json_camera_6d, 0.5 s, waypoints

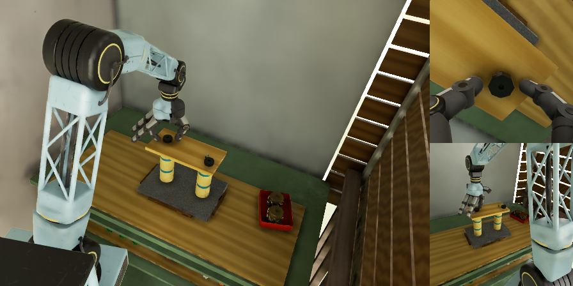R -180 -26 1255, -12 77 63, -97 3 -23, 51, tips 0 -38 176, 30 124 157, 0 36 178, -30 124 157. Camera 1062, 12 -76 -64
{"arm": {"position": [-0.180, -0.026, 1.255], "rotation": [0.192, 0.641, -0.743, -0.974, 0.030, -0.226], "gripper": 0.051, "thumb": [0.000, -0.038, 0.176], "index": [0.030, 0.124, 0.157], "middle": [0.000, 0.036, 0.178], "ring": [-0.030, 0.124, 0.157]}}

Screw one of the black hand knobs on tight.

{"arm": {"position": [-0.180, -0.026, 1.255], "rotation": [0.608, 0.560, -0.563, -0.785, 0.314, -0.535], "gripper": 0.033, "thumb": [0.000, -0.028, 0.176], "index": [0.030, 0.125, 0.157], "middle": [0.000, 0.025, 0.178], "ring": [-0.030, 0.124, 0.157]}}
